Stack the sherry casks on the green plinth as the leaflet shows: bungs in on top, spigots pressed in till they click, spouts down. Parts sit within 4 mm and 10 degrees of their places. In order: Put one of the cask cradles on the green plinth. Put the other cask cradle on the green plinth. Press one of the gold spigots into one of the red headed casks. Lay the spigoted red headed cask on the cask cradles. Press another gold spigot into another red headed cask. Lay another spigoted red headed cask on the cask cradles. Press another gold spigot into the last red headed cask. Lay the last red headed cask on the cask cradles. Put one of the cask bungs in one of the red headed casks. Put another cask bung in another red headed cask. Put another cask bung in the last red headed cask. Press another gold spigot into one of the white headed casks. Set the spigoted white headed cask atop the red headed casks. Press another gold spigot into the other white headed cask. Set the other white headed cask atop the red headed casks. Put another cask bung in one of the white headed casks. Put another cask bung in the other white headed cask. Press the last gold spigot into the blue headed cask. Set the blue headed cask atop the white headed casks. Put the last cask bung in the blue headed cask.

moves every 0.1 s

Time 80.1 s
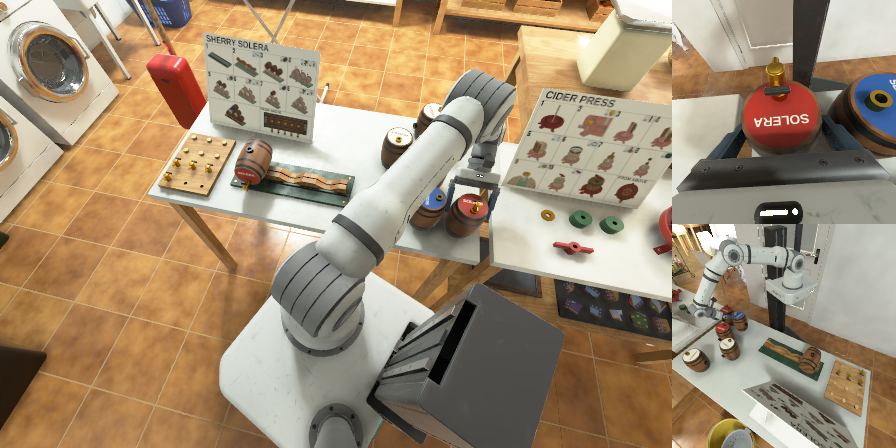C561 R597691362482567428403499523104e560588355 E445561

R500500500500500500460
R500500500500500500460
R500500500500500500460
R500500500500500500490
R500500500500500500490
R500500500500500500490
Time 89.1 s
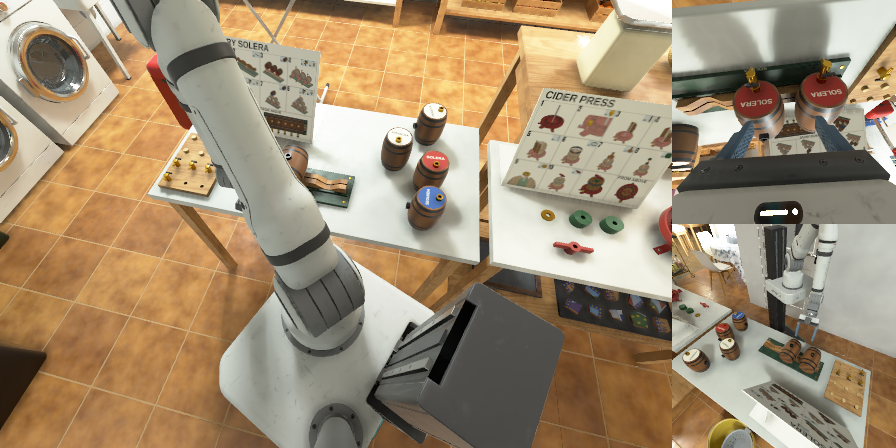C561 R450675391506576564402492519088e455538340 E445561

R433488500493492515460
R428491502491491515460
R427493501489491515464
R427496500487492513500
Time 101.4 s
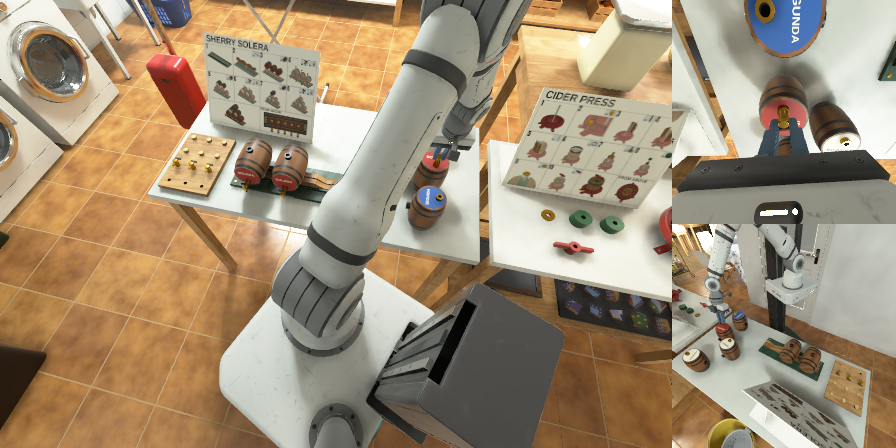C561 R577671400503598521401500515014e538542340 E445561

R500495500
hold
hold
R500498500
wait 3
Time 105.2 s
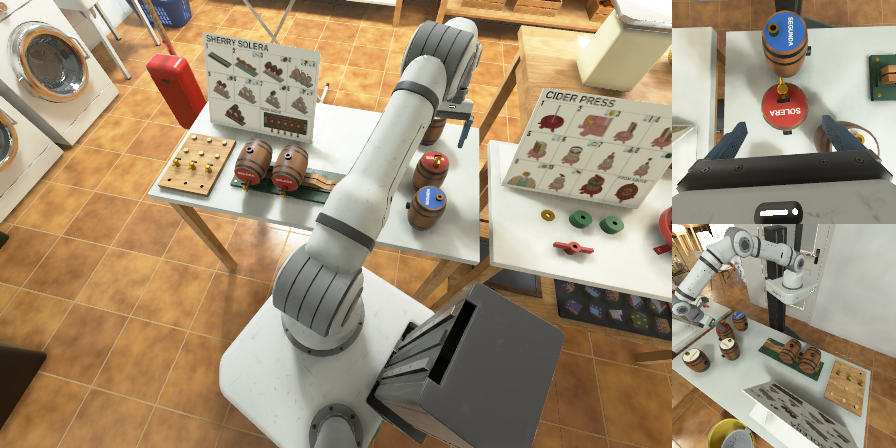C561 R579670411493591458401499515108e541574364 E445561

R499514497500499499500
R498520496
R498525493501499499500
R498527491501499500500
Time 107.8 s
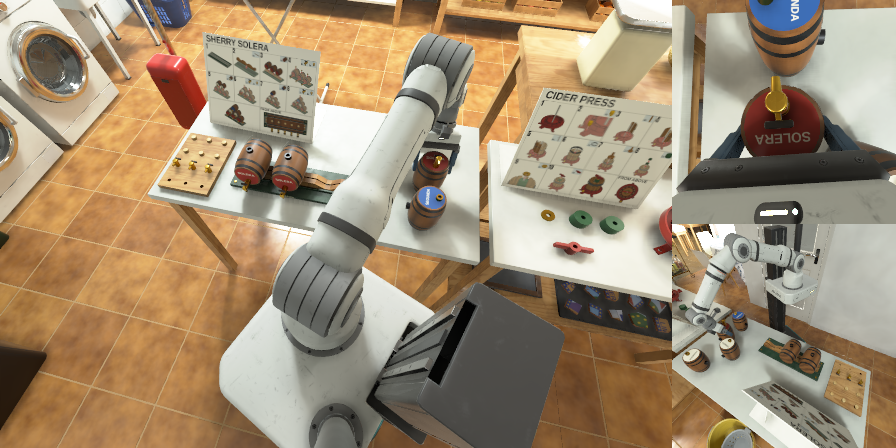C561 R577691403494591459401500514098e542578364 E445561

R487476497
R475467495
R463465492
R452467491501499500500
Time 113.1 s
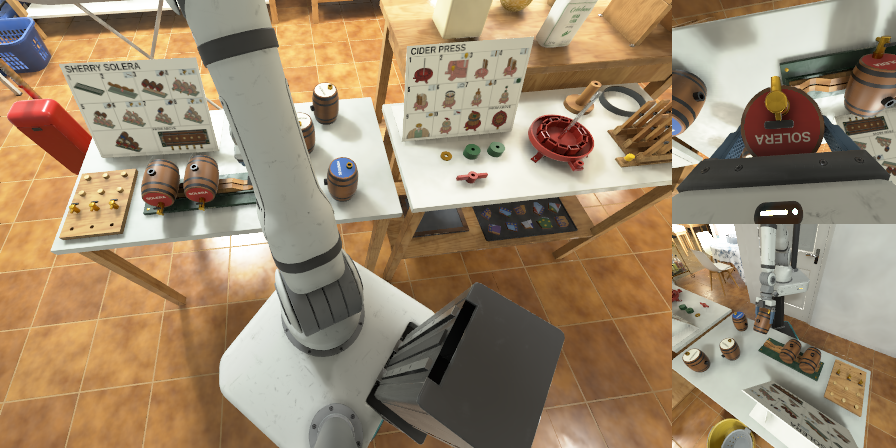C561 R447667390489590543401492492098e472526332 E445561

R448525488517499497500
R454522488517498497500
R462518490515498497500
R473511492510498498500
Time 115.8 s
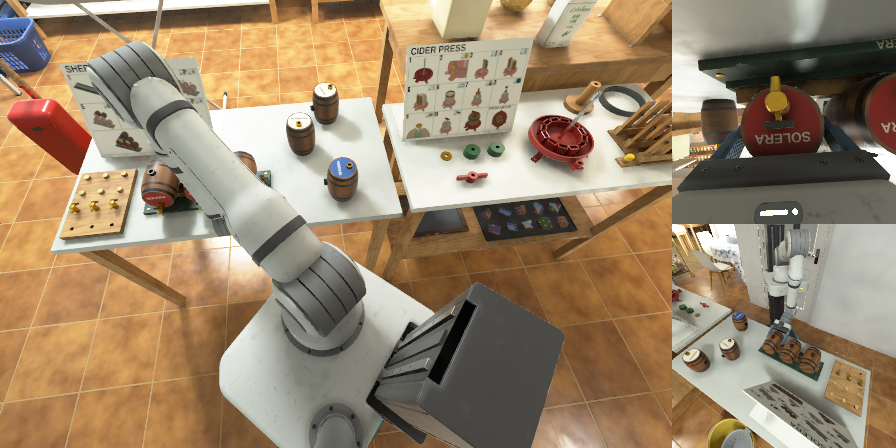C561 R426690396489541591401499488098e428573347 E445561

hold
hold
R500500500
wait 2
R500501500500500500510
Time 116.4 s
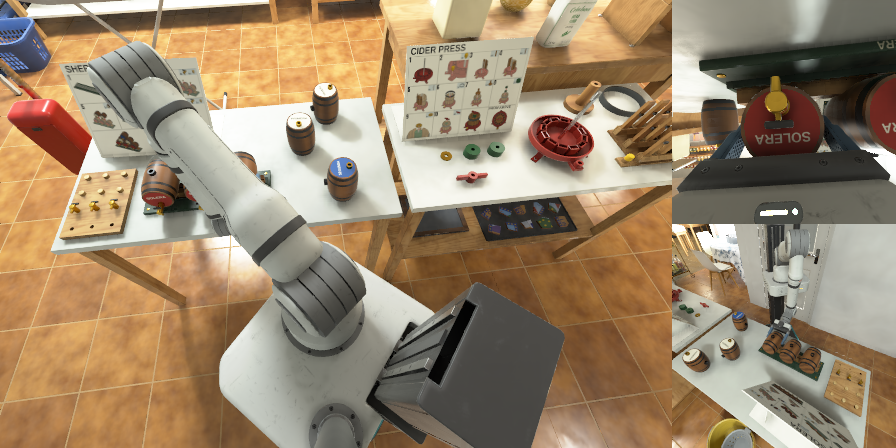C561 R426690396489541591401499488098e428573348 E445561

hold
hold
hold
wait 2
R500498497
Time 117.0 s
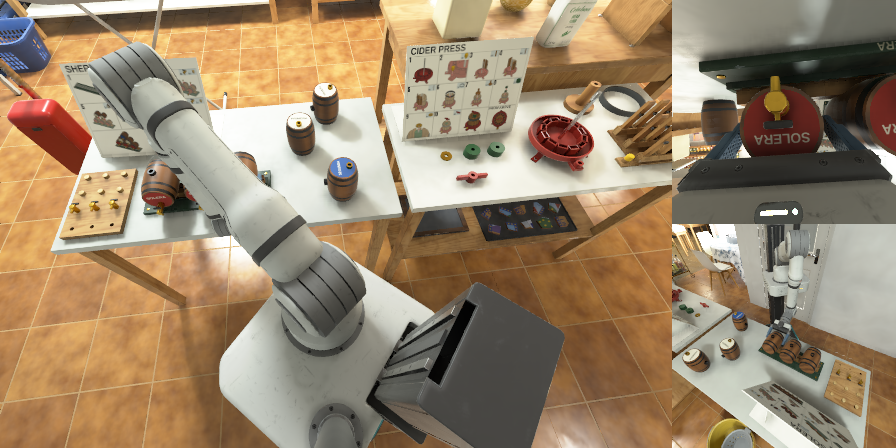C561 R426691396489541591401499488108e427573348 E445561

R501496493
R502493484
R502489476499500500500
R499484466498499501500
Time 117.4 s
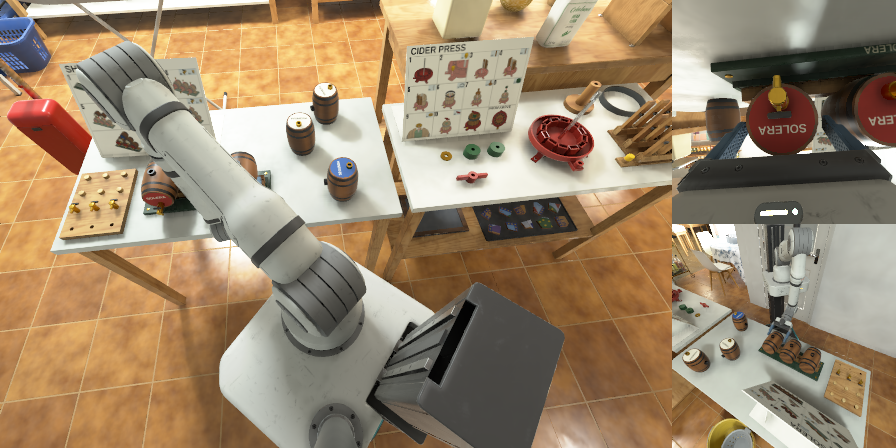C561 R426688390489541590401499488108e425571344 E445561

R496481459495499501500
R487480456490498503500
R477480456484497504500
R466480456478495506500
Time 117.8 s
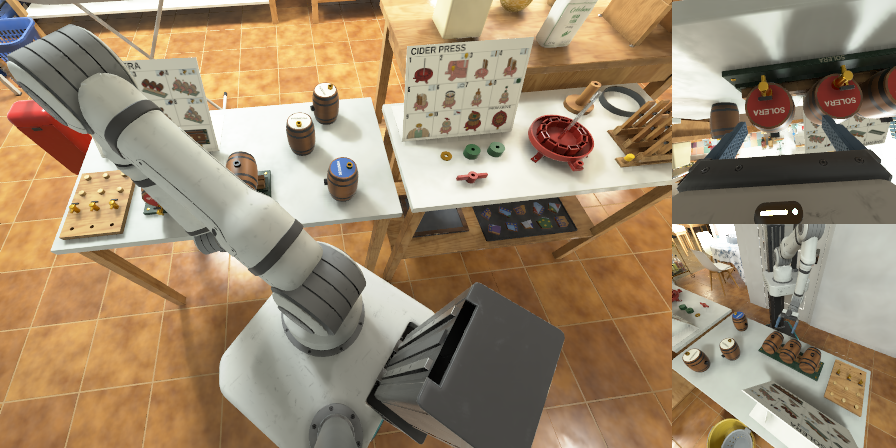C561 R423681376485549586401495486108e424556329 E445561

R459479456473494507500
R457477455471493508500
R458475455471493508500
R463475458473493507500
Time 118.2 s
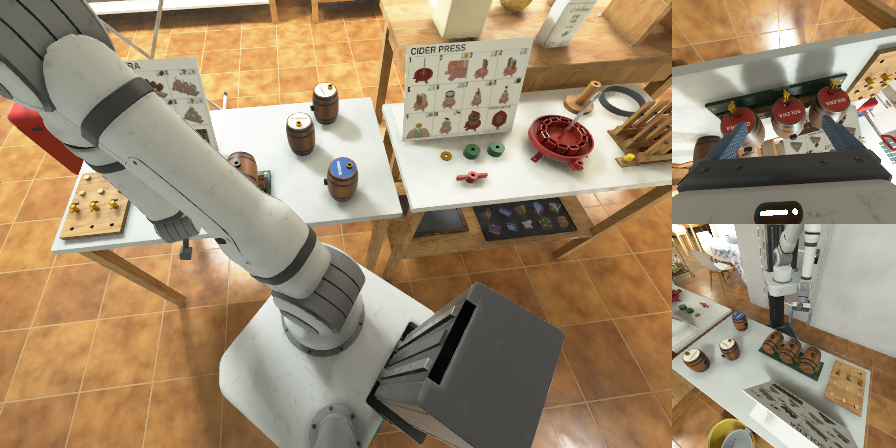C561 R405671356471577557404477483108e437534313 E445561

R469477465477494505500
R479482476484495503500
R487488486490497502500
R494494494495499501500
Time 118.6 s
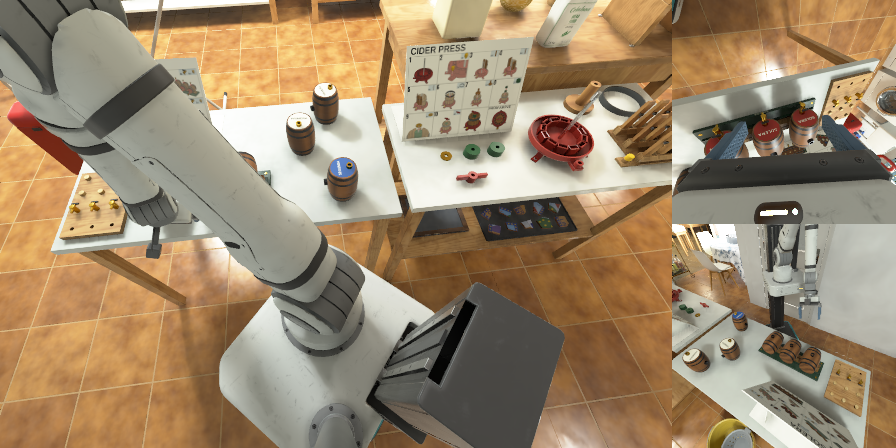C561 R395664344464586536407468483108e447526308 E445561

hold
R499500500
hold
hold
B505500498
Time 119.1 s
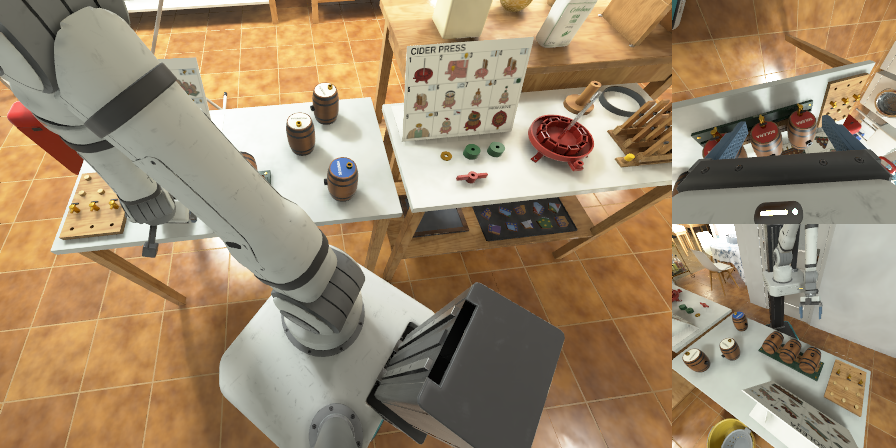C561 R395663344463587534407467484108e448526307 E445561

B513500495
B522500490
B529499484
B536499477
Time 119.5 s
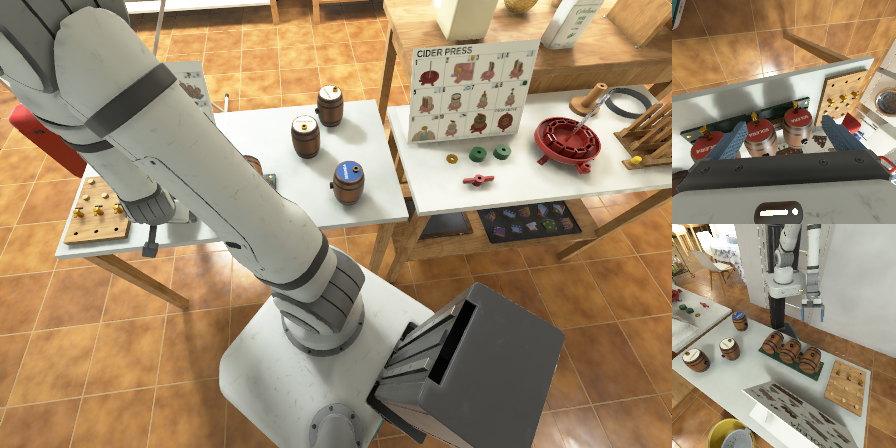C561 R395663344463587534407467484108e447526307 E445561

R500500501 B542498474
B547498472
B549497469
B548497469
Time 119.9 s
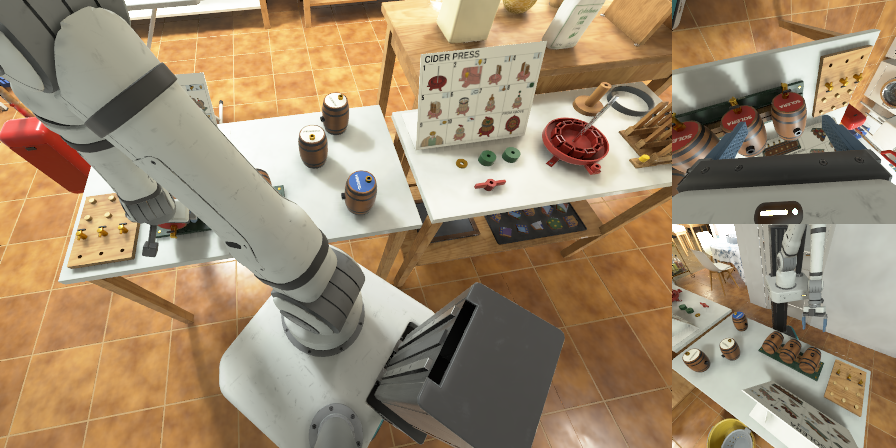C561 R395663344463587534407467484108e448526307 E445561

B546496471
R501500500 B542496476
B537495482
R500500499 B529495489
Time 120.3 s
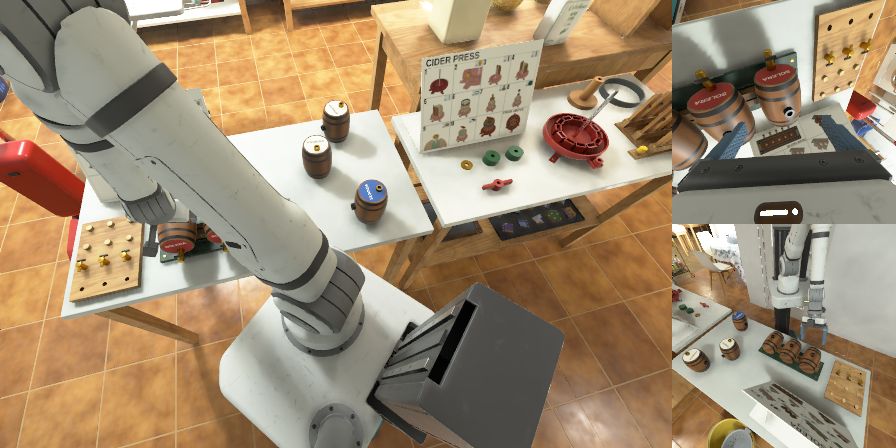C561 R395664344464587534407467484108e448526307 E445561

B520494498
B511493506
hold
R501499500
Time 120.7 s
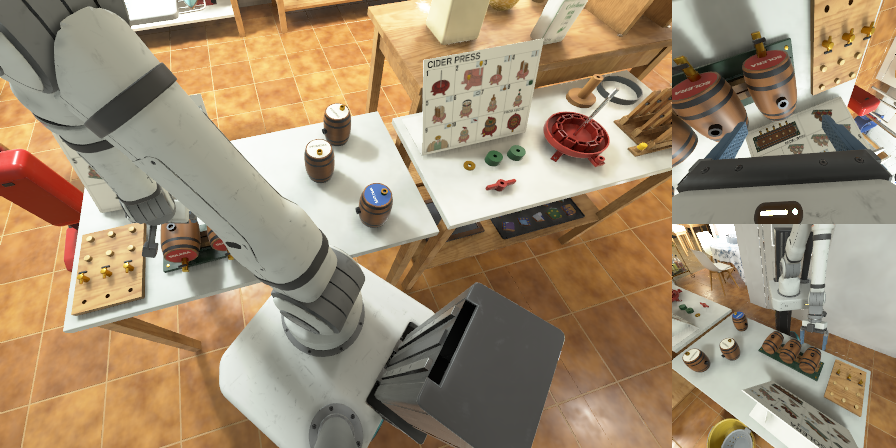C561 R395664344464587534407467484108e448526307 E445561

hold
hold
hold
R499500499500500500460 B500500500
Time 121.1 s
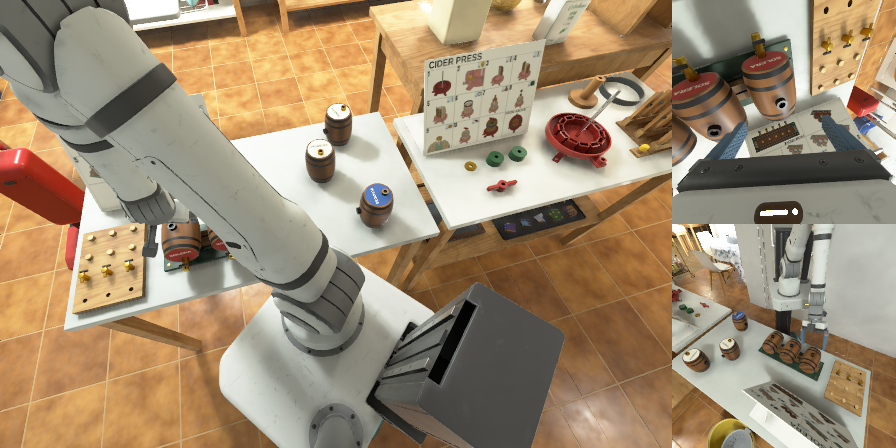C561 R395663344463587534407467484108e448526307 E445561

R494499497498499500460
R487499493496497500460
R474500488493495500460
R461503484491493499460
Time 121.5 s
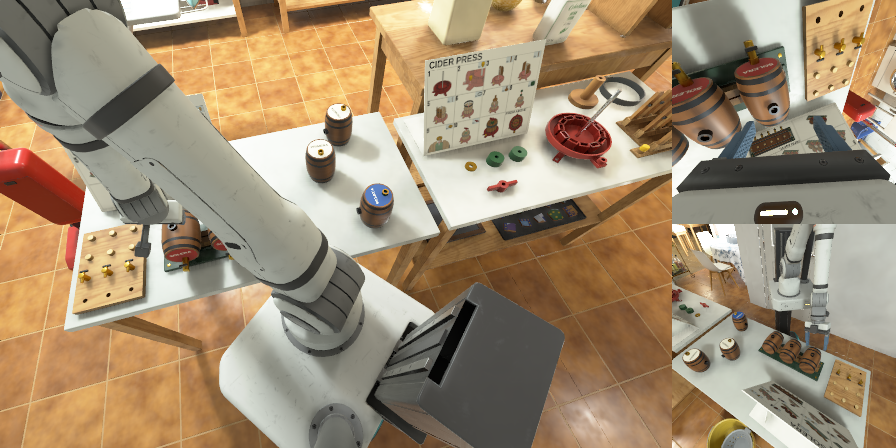C561 R389663341462588528408466482079e446527307 E445561

R449508485488491496460
R444513489487491493466
R444520496488492490500
R447528503490494487500
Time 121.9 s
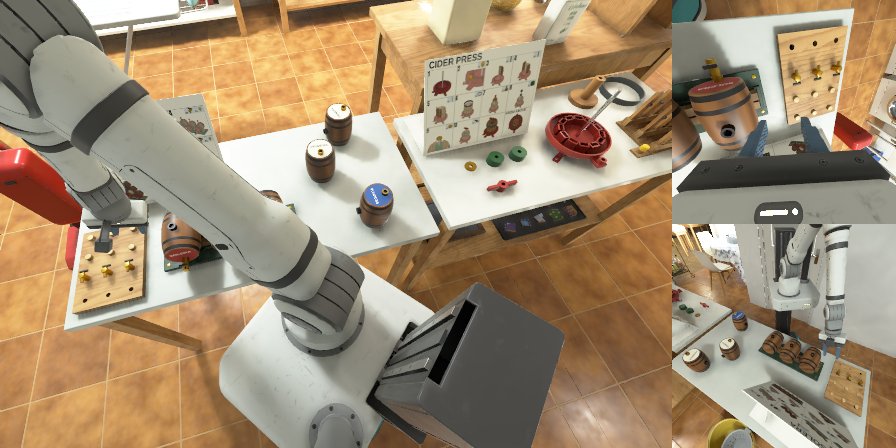C561 R371668337466594511407469477048e434536310 E445561

R454536510493496484500
R461541516495497484500
R471540517497498485500
R480536515499499487500
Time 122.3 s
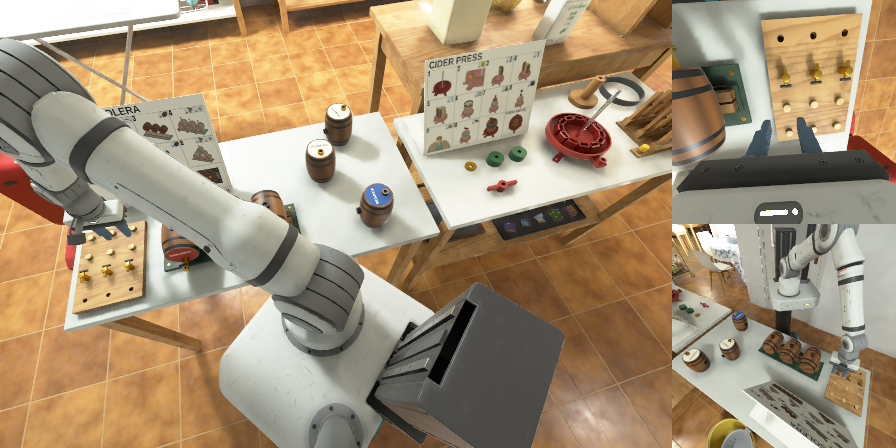C561 R352685342490600500404490474036e417558317 E445561

R488525511501500491500
R493515506501500495500
R497506503
R500502500500500499500
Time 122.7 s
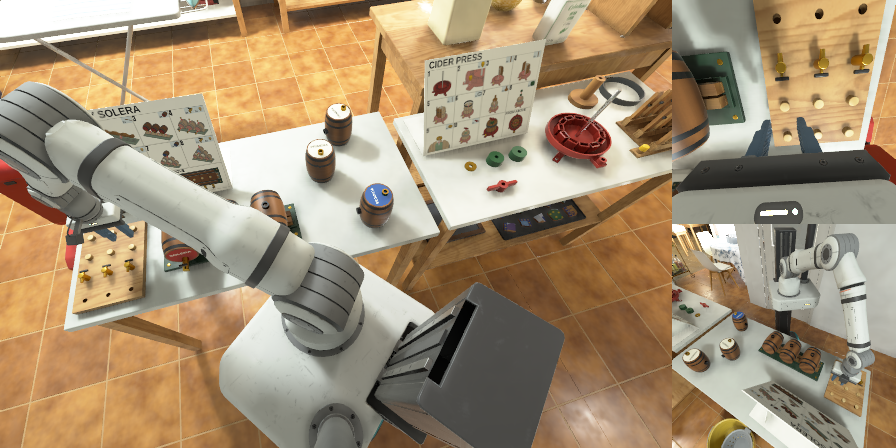C561 R348692345500600500404500474036e411569319 E445561

hold
hold
hold
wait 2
R500504499
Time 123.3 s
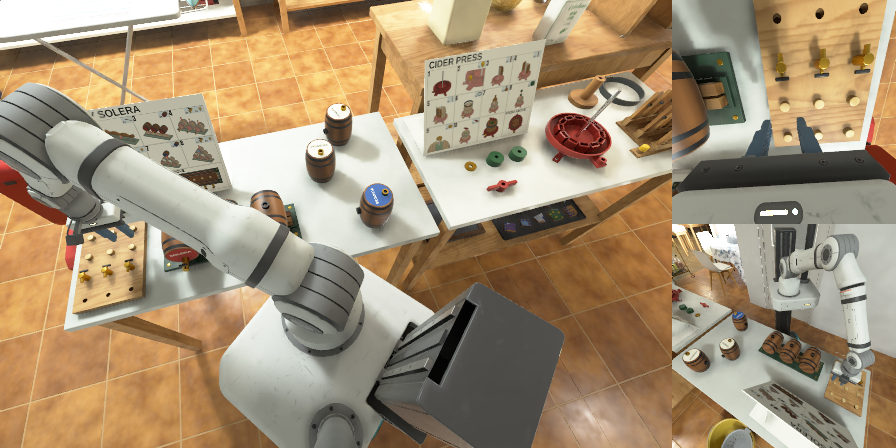C561 R348693345500600500404500474036e410569318 E445561

R500508497
R499516495
R499522494499499500500
R500524494
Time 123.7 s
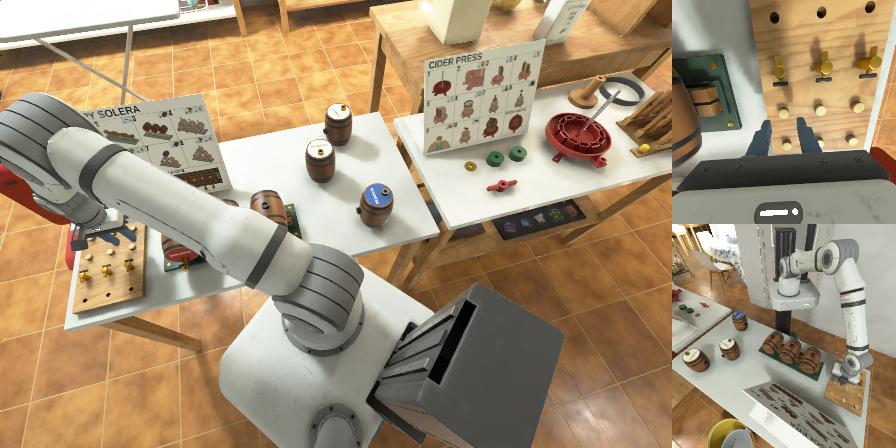C561 R348698343500600500404500473036e408573318 E445561

R501521495
R501514497
R500508499
hold
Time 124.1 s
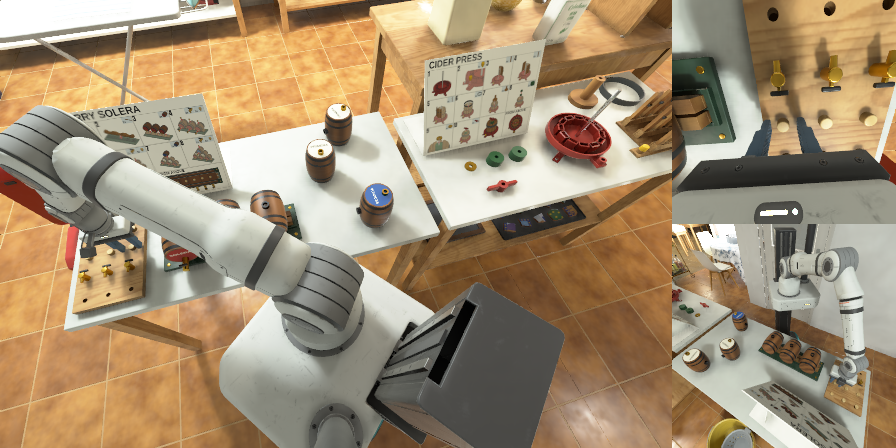C561 R348705342500600499404500473036e407577318 E445561

hold
hold
R501499500500500501464
hold
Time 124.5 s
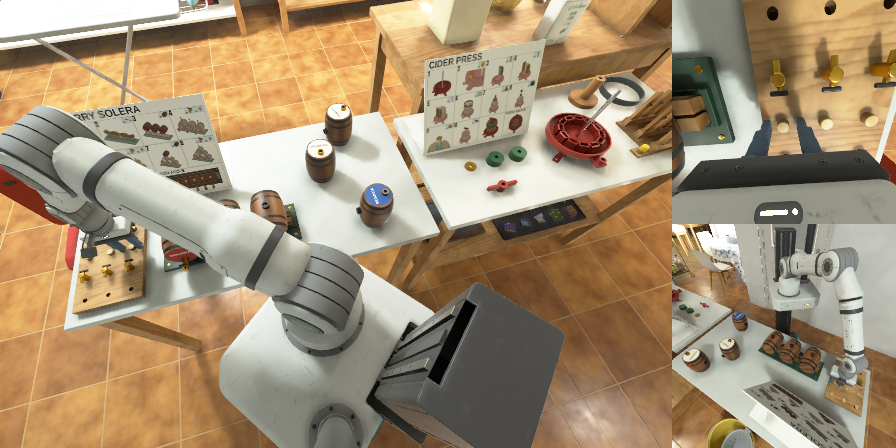C561 R348705342500600499404499473033e407577319 E445561

hold
R500500500
hold
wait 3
R500499500
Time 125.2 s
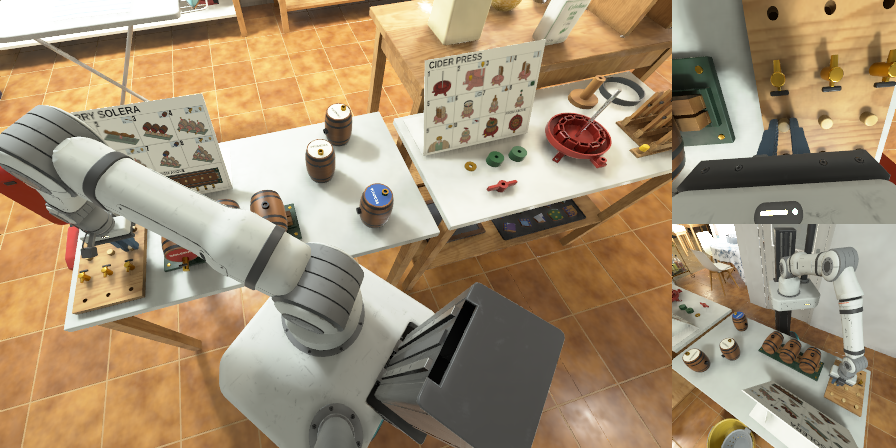C561 R348705342499600499404499473016e407577319 E445561

R500497500
R500492500
R501486500
R506478500
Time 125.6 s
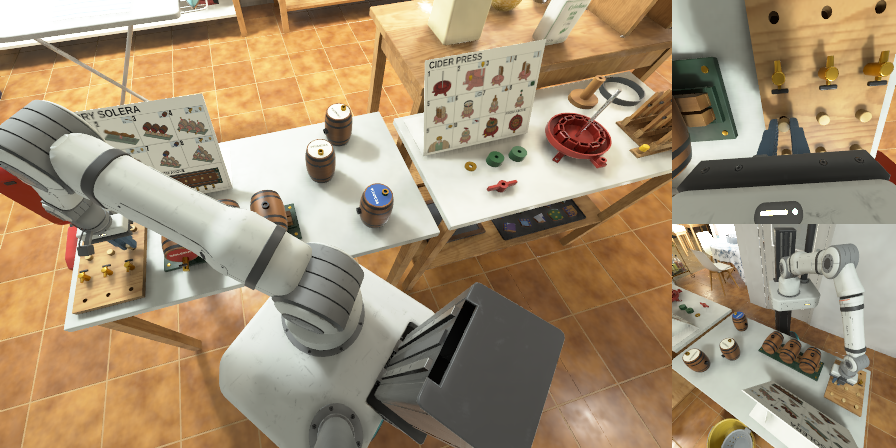C561 R348702342499600499404499473016e408575318 E445561

R513471501
R524465503
R534462505
R542460506500500499500
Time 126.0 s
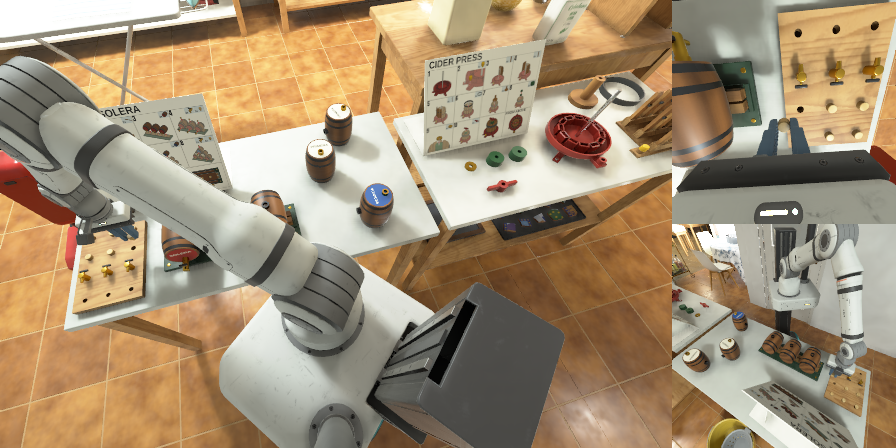C561 R359687344499600499404499473016e415561318 E445561

R548459506
R551460506
R551463507
R547470506
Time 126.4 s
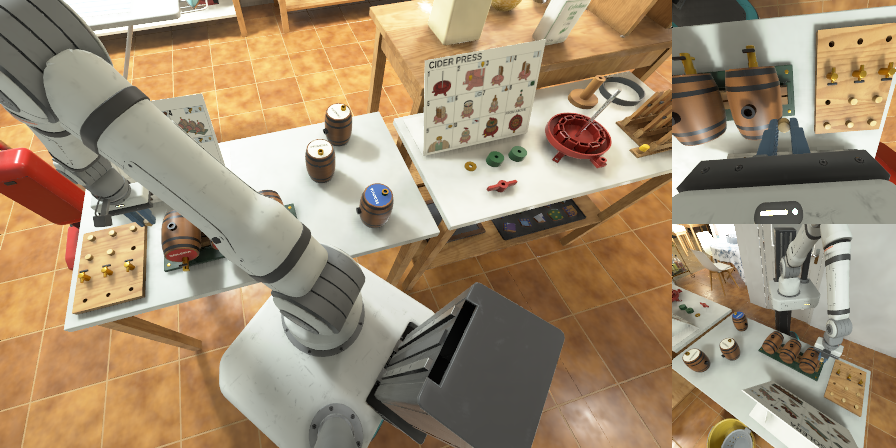C561 R379671346499600499404499473016e430542318 E445561

R541478505
R529487503501500499500
R518493502
R508498501
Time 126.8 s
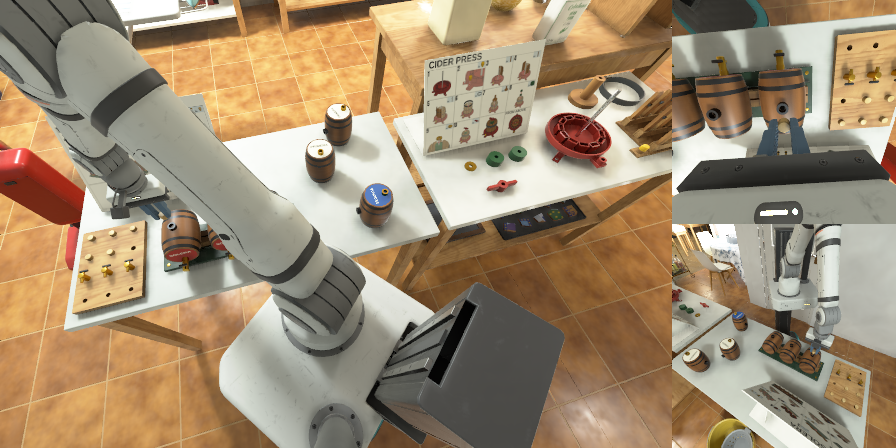C561 R389666347500600500404500473016e439534317 E445561

hold
hold
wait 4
R500501499
R500504498
